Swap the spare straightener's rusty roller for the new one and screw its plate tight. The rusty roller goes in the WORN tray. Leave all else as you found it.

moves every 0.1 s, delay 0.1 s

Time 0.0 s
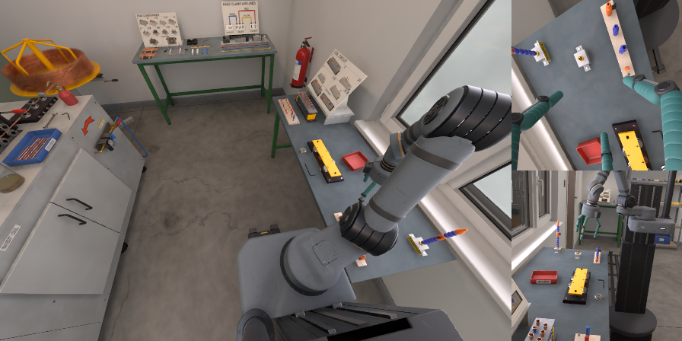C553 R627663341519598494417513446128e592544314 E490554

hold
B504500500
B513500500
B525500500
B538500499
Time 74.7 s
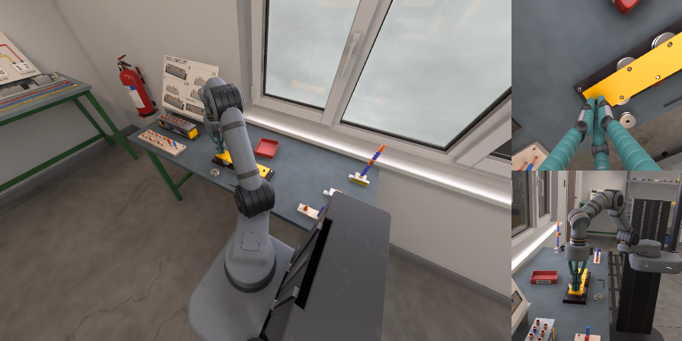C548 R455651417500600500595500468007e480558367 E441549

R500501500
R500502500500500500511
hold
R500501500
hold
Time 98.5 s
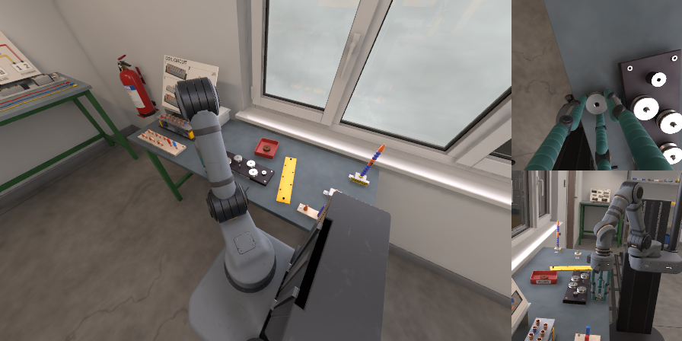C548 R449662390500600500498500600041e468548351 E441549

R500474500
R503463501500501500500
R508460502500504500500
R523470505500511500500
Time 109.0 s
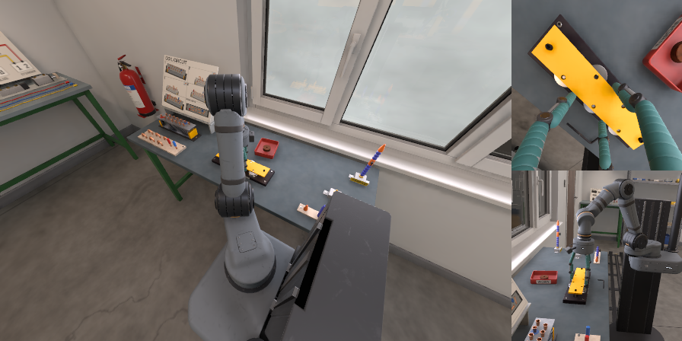C548 R481654399500600500548500588084e485545351 E441549

R500502500
hold
hold
R500502500500500500516
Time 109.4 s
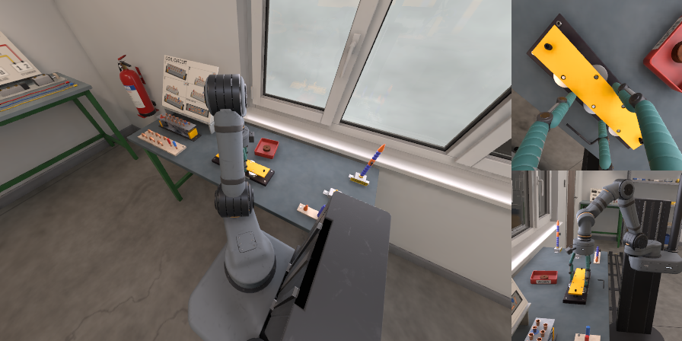C548 R481654399500600500548500588084e485546351 E441549

hold
hold
hold
R500498500500498500460
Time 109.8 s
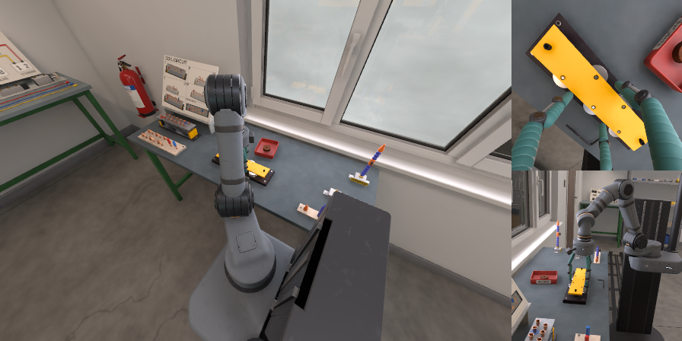C548 R481655399500600500548500588099e485546351 E441549

R498491501500490500460
R496485503500479500460
R494487505500466500460e505498500
R492494507499455499460e506501505
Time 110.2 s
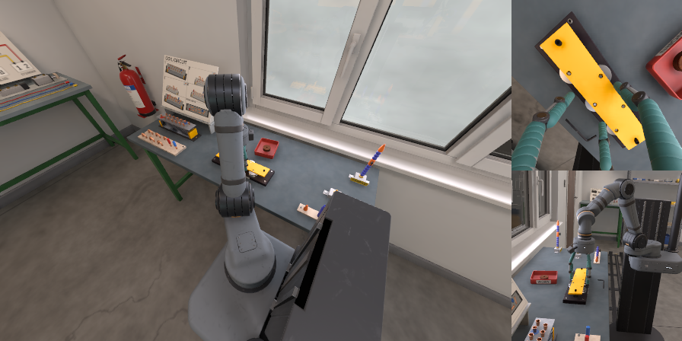C548 R480651399500600501534499594086e485545350 E441549

R491497507500450499460e503502506
R490497506500450500460
R491496506500451500466
R491497507500451500500
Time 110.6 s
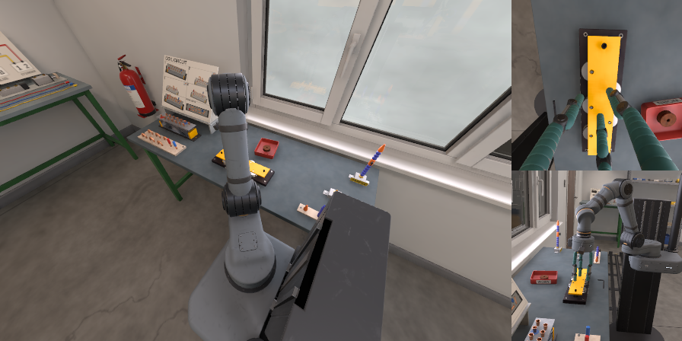C548 R477649402501600500465500594049e487546352 E441549

R491497507500450500500
R491497507500450500500
R491497507500450500500
R491497507499450500500
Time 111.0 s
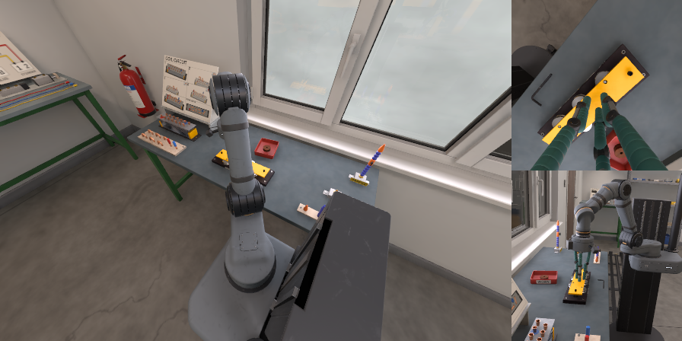C548 R473648405500600500411500545024e487547354 E441549

R490496507500450500500
R491496506500450500500
R491496506500451500500
R491497507500451500500
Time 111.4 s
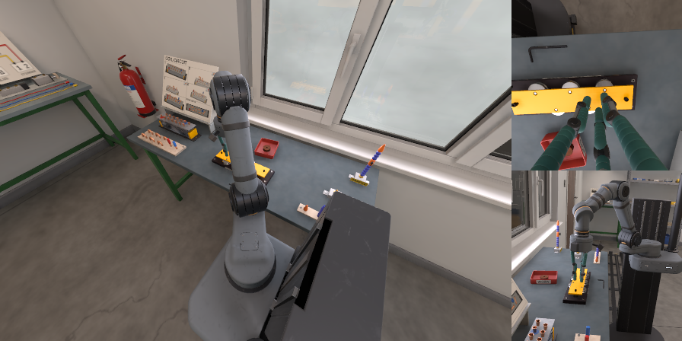C548 R469646407500600500404500472024e486548357 E441549

R490497507500450500500
R491497507500450500500
R491497507500450499500
R491497506501450500500
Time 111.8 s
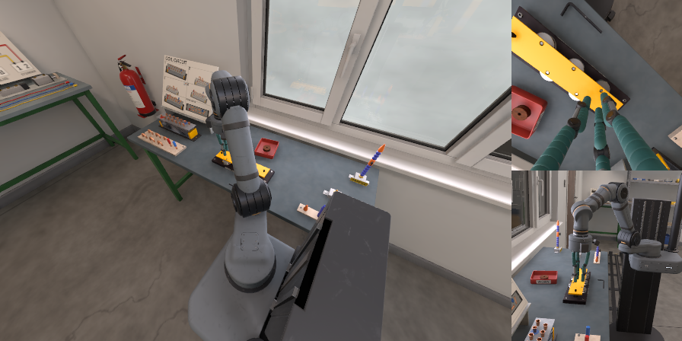C548 R465645410500600500448500414024e485550359 E441549

R491497506500450500500
R492496507500450500500
R490497507500450500500
R490497506501450500500
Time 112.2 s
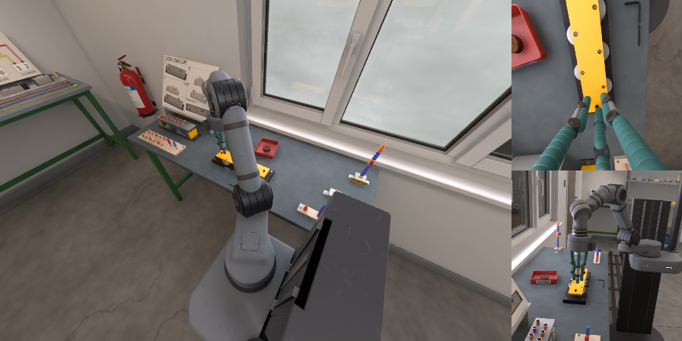C548 R461643413500600500520500402024e484553362 E441549

R491497506501450499500
R492498507500452499500
R492506506500459500500
R494514504500469500500
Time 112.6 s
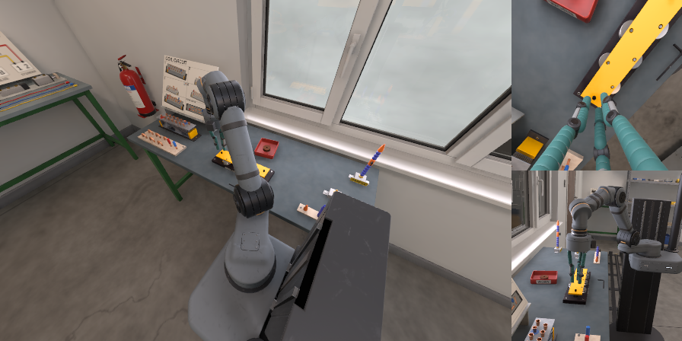C548 R457642416501600500581499441024e482555364 E441549

R497511502501483500500
R499503501501494500500
hold
hold
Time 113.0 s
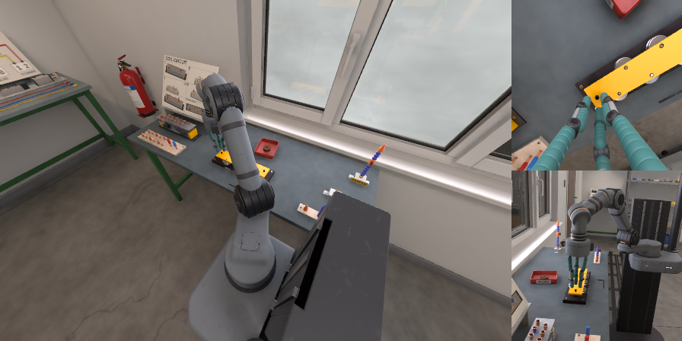C548 R455646417500600500595500468024e481557366 E441549

R500508500500500500497
R501516500500500500494
R501515500
R501509500500500501481
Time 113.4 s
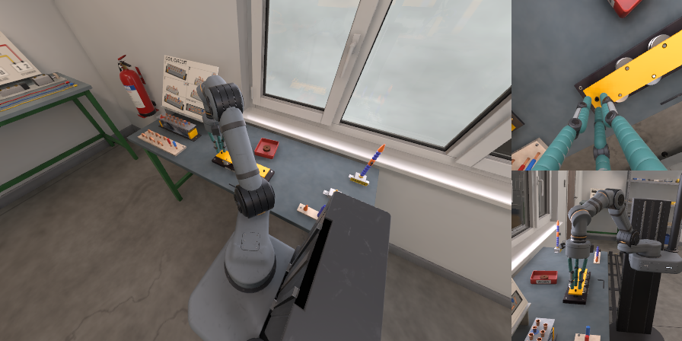C548 R455649417501600500595500468019e481558367 E441549

R500504500
hold
hold
hold
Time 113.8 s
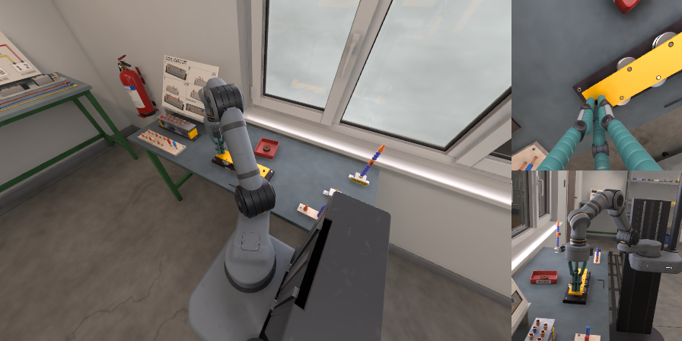C548 R455651417500600500595500468009e481558367 E441549

hold
R500500500500504500500
R500500500500525500500e501502501
R501500500500546500500
